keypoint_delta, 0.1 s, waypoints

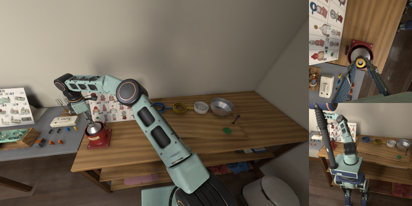R -404 554 443, 0 100 0, 59 0 -81, 32. Base. Camera 761, 0 67 74, 100 0 0

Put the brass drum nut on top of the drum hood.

R500502500528499478473500522 B499500500
